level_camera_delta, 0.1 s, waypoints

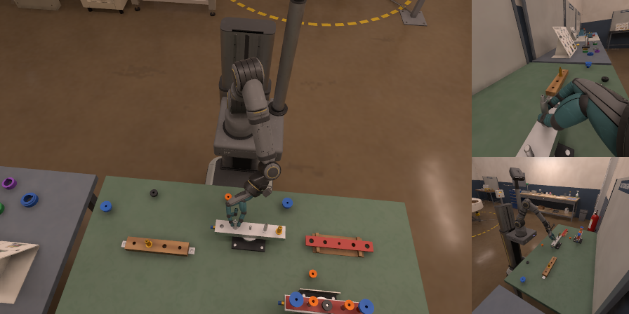R 10 991 379, -4 63 -78, -100 0 4, 2, tips 14 27 104, 13 47 106, 5 37 55. Base. Camera 1109, 1 84 55, 100 -1 0

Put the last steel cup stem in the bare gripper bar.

R500506499500501500498t501506499i501494498m500500501 B500501500
